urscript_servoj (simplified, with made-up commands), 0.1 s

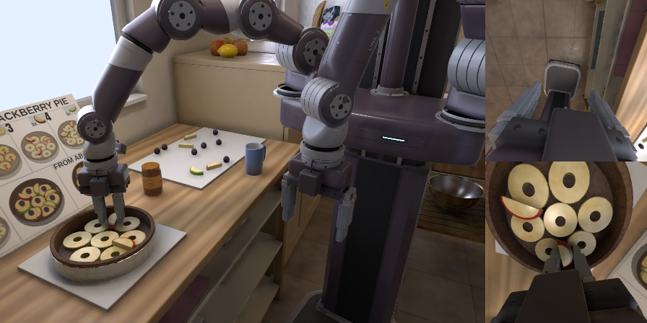R joints 30 61 16 68 -1 35 -69, 482 -433 56, -1 -1 -100, 64 -77 0, 30. L joints -33 20 38 99 0 22 33, 350 2 143, 0 0 -100, 0 -100 0, 94. Torso joints 779. Base. Camera 849 201 502, -74 -53 -42, -59 81 0
right: servoj([0.5197, 1.0664, 0.2723, 1.1857, -0.0167, 0.6193, -1.2031])
right: rq_move(174)
left: servoj([-0.5719, 0.3563, 0.6627, 1.7363, 0.0008, 0.3848, 0.5709])
left: rq_move(0)
set_torso([0.779])
set_base([0.000, 0.000, 0.0000])

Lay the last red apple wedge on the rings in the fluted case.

right: servoj([0.5210, 1.0504, 0.2747, 1.1975, -0.0167, 0.6206, -1.2043])
set_base([0.000, 0.000, 0.0002])
